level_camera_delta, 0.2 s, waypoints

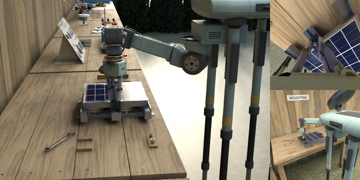R -84 490 1454, 0 100 0, -81 0 59, 19. Base. Camera 599, 0 31 95, 100 1 0

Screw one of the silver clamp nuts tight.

R500500501500441500500 B500500500
